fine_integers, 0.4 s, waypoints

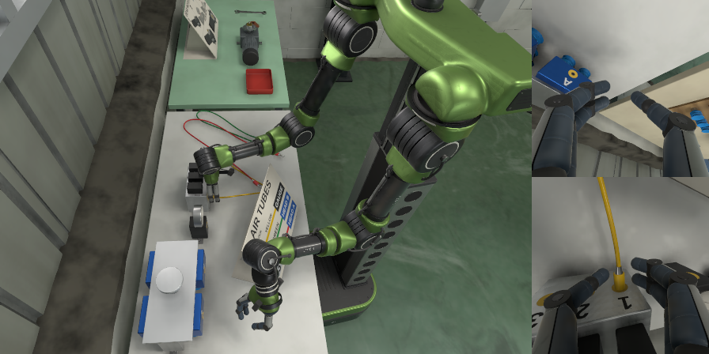R 536 -129 927, -1 21 -98, 12 97 21, 28, tips 0 -23 145, 12 22 146, -12 22 146. L 502 380 1021, 37 12 -92, -53 84 -10, 27, tips 0 22 146, 12 -21 147, -12 -21 147. Base. Camera 563 662 2057, -17 -59 -79, -97 23 4
53595,-12909,92701,-1855,-30916,-3257,2782,0,-2305,14537,1152,2189,14636,-1151,2186,14633,50171,38027,102110,-7882,26216,161,2678,0,2247,14572,1152,-2141,14676,-1151,-2141,14676,0,0,0

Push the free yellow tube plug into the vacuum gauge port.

53589,-12869,97659,-1854,-30919,-3255,2775,0,-2282,14530,1151,2246,14693,-1151,2173,14638,50178,38076,107070,-7882,26212,168,2738,0,2274,14579,1152,-2201,14683,-1152,-2201,14683,-1,1,0
